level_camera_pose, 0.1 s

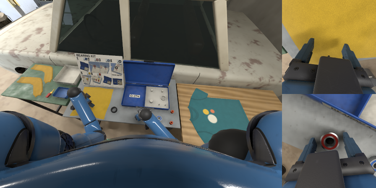R -5 773 239, -15 95 27, 87 -1 49, 74. L -441 729 336, -10 98 15, 79 17 -59, 78. Base. Head 0 60. Camera 793, 0 87 50, 100 0 0
R499693310485595527587499549074 L390682334490598515579517441078 B500500500 E500500

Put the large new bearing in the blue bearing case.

R499693310485595527587500549034
